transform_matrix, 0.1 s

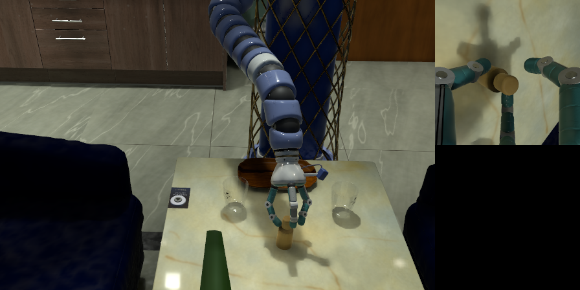R 1007 -140 786, 61 7 -79, 46 -84 28, 49, tips 0 -32 147, 28 16 146, -28 16 146. Camera 1944 -292 1635, -83 -3 -55, -4 100 0
matrix: 0.644 0.464 0.608 1.007 0.539 -0.839 0.069 -0.140 0.543 0.283 -0.791 0.786; gripper: 0.049; thumb: 0.000 -0.032 0.147; index: 0.028 0.016 0.146; middle: -0.028 0.016 0.146

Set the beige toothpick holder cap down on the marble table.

matrix: 0.637 0.448 0.627 1.006 0.535 -0.843 0.059 -0.146 0.555 0.298 -0.777 0.786; gripper: 0.048
